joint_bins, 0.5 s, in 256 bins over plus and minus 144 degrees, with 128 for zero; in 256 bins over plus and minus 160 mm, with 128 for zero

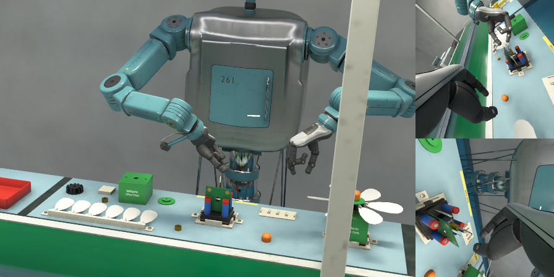R joints 59 27 -71 94 102 -77 -142, 368 3 164, 14 69 -71, -98 -1 -20, 8, tips 15 30 124, 16 60 125, 6 44 74. L joints 35 63 -38 120 80 -62 -21, 407 232 203, 1 0 -100, -47 88 0, 16, tips 15 -25 124, 16 -68 125, 7 -44 74. Torso joints 348. Base. Camera 2046 339 810, -93 -21 -31, -24 97 5

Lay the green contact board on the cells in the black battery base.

128 127 129 120 133 123 124 16 128 128 128 128 130 128 128 127 128 128 128 128 128 128 128 128 40 128 128 128 128 128 128 128 128 128 128 128 128 128
